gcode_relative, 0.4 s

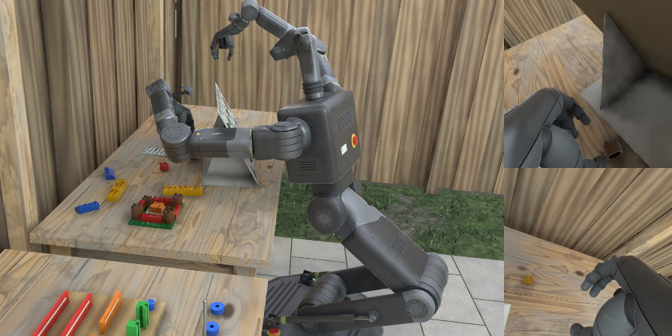R 602 -262 352, 0 0 -100, 100 0 0, 44, tips 15 17 124, 24 76 125, 6 76 126, -10 40 66, -22 40 59. L 569 13 103, -33 -9 -94, -27 96 0, 29, tips 15 -16 124, 15 -77 125, 6 -44 74, -10 -40 66, -22 -39 60. Base. Camera -454 1519 724, 41 -83 -38, -88 -47 6

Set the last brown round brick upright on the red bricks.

T1 G91 G1 X0.0 Y0.0 Z0.0 A0.0 B0.0 C0.0 S43.8
T2 G91 G1 X0.5 Y0.1 Z-6.8 A0.1 B0.3 C-0.1 S29.2
